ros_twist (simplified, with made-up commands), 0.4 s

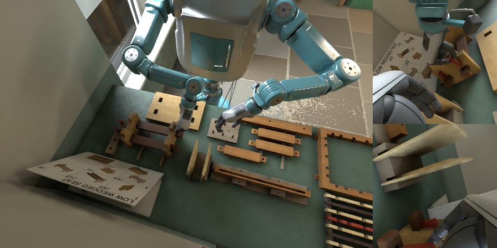R 504 -35 131, 9 -46 -88, 96 27 -4, 0, tips 16 35 125, 16 55 126, 7 45 63. L 459 174 193, 14 -3 -99, -55 83 -10, 43, tips 15 -18 124, 21 -75 125, 4 -75 125. Base. Camera 798 152 860, -40 -19 -90, -34 94 -5

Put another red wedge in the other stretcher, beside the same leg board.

right_twist: {linear: {x: 0.002, y: -0.003, z: -0.012}, angular: {x: 0.00, y: 0.00, z: 0.00}}
right_gripper: {position: 0.000}
right_thumb: {thumb_x: -0.003, thumb_y: 0.001, thumb_z: -0.002}
right_index: {index_x: 0.000, index_y: 0.000, index_z: 0.000}
right_middle: {middle_x: 0.000, middle_y: 0.000, middle_z: 0.000}
left_twist: {linear: {x: 0.000, y: 0.000, z: 0.000}, angular: {x: 0.00, y: 0.00, z: 0.00}}
left_gripper: {position: 0.043}
left_thumb: {thumb_x: 0.000, thumb_y: 0.000, thumb_z: 0.000}
left_index: {index_x: 0.000, index_y: 0.000, index_z: 0.000}
left_middle: {middle_x: 0.000, middle_y: 0.000, middle_z: 0.000}
cmd_vel: {linear: {x: 0.000, y: 0.000}, angular: {z: 0.000}}
